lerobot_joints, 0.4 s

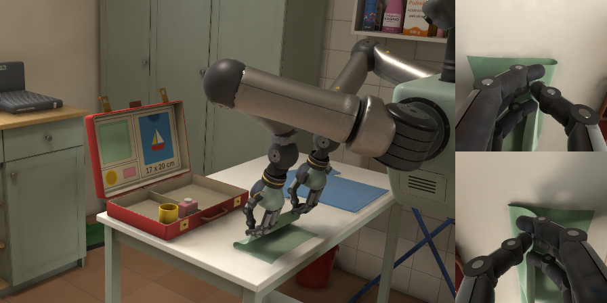R joints 108 19 -121 125 -63 -16 13, 449 -79 71, 28 1 -96, -96 0 -28, 0, tips 0 -8 145, 23 -6 143, 0 10 148, -23 0 145. L joints 106 31 -120 128 -66 -18 4, 453 139 71, 28 0 -96, 96 1 28, 0, tips 0 8 145, 23 5 144, 0 -9 149, -23 2 145. Torso joints 686. Base. Camera -255 1223 662, 58 -77 -28, -79 -61 6
{"right_j1.pos": 108.5, "right_j2.pos": 18.9, "right_j3.pos": -120.7, "right_j4.pos": 125.5, "right_j5.pos": -63.3, "right_j6.pos": -15.6, "right_j7.pos": 12.5, "right_grip.pos": 0, "right_thumb_x.pos": 0.0, "right_thumb_y.pos": -7.8, "right_thumb_z.pos": 145.3, "right_index_x.pos": 23.0, "right_index_y.pos": -6.0, "right_index_z.pos": 143.4, "right_middle_x.pos": 0.0, "right_middle_y.pos": 9.7, "right_middle_z.pos": 147.5, "right_ring_x.pos": -23.0, "right_ring_y.pos": -0.2, "right_ring_z.pos": 144.9, "left_j1.pos": 106.5, "left_j2.pos": 30.9, "left_j3.pos": -119.6, "left_j4.pos": 128.3, "left_j5.pos": -66.2, "left_j6.pos": -17.7, "left_j7.pos": 4.1, "left_grip.pos": 0, "left_thumb_x.pos": 0.0, "left_thumb_y.pos": 8.1, "left_thumb_z.pos": 145.4, "left_index_x.pos": 23.0, "left_index_y.pos": 4.7, "left_index_z.pos": 143.6, "left_middle_x.pos": 0.0, "left_middle_y.pos": -9.1, "left_middle_z.pos": 148.5, "left_ring_x.pos": -23.0, "left_ring_y.pos": 2.1, "left_ring_z.pos": 145.2, "t1.pos": 685.7, "forward.pos": 0.0, "left.pos": 0.0, "turn_left.pos": 0.0}

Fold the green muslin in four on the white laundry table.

{"right_j1.pos": 105.3, "right_j2.pos": 13.7, "right_j3.pos": -124.3, "right_j4.pos": 130.0, "right_j5.pos": -64.5, "right_j6.pos": -26.5, "right_j7.pos": 22.0, "right_grip.pos": 0, "right_thumb_x.pos": 0.0, "right_thumb_y.pos": 5.8, "right_thumb_z.pos": 138.7, "right_index_x.pos": 23.0, "right_index_y.pos": -5.8, "right_index_z.pos": 143.5, "right_middle_x.pos": 0.0, "right_middle_y.pos": -0.9, "right_middle_z.pos": 143.6, "right_ring_x.pos": -23.0, "right_ring_y.pos": -2.8, "right_ring_z.pos": 143.7, "left_j1.pos": 102.3, "left_j2.pos": 28.0, "left_j3.pos": -122.9, "left_j4.pos": 133.6, "left_j5.pos": -67.2, "left_j6.pos": -30.2, "left_j7.pos": 11.9, "left_grip.pos": 0, "left_thumb_x.pos": 0.0, "left_thumb_y.pos": -6.5, "left_thumb_z.pos": 138.2, "left_index_x.pos": 23.0, "left_index_y.pos": 4.4, "left_index_z.pos": 143.7, "left_middle_x.pos": 0.0, "left_middle_y.pos": 4.1, "left_middle_z.pos": 143.4, "left_ring_x.pos": -23.0, "left_ring_y.pos": 4.8, "left_ring_z.pos": 144.0, "t1.pos": 686.2, "forward.pos": -0.1, "left.pos": 0.1, "turn_left.pos": 0.0}
